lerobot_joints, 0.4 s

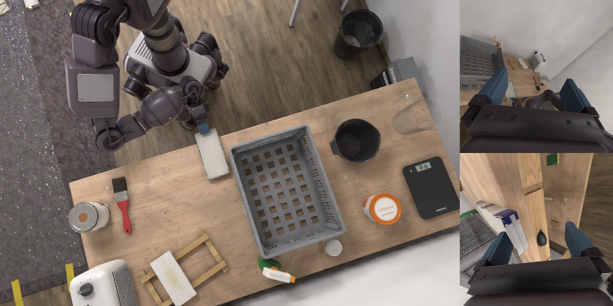R joints 13 49 -52 128 -5 -104 13, 398 -287 883, 49 -49 -72, -52 50 -69, 94. L joints 62 30 -14 129 -108 62 43, 446 -13 1437, 26 -96 -7, -87 -27 41, 94. Torso joints 297. Camera 633 -509 2096, -6 14 -99, 89 46 1
{"right_j1.pos": 13.0, "right_j2.pos": 49.3, "right_j3.pos": -52.5, "right_j4.pos": 128.0, "right_j5.pos": -5.4, "right_j6.pos": -103.9, "right_j7.pos": 13.4, "right_grip.pos": 100, "left_j1.pos": 62.4, "left_j2.pos": 30.2, "left_j3.pos": -14.1, "left_j4.pos": 129.0, "left_j5.pos": -108.3, "left_j6.pos": 61.8, "left_j7.pos": 43.0, "left_grip.pos": 100, "t1.pos": 297.4}

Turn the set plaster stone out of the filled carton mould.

{"right_j1.pos": 14.4, "right_j2.pos": 49.7, "right_j3.pos": -59.3, "right_j4.pos": 126.0, "right_j5.pos": -20.6, "right_j6.pos": -107.6, "right_j7.pos": 15.9, "right_grip.pos": 87, "left_j1.pos": 62.3, "left_j2.pos": 30.2, "left_j3.pos": -14.1, "left_j4.pos": 129.0, "left_j5.pos": -108.4, "left_j6.pos": 61.7, "left_j7.pos": 42.9, "left_grip.pos": 100, "t1.pos": 298.2}
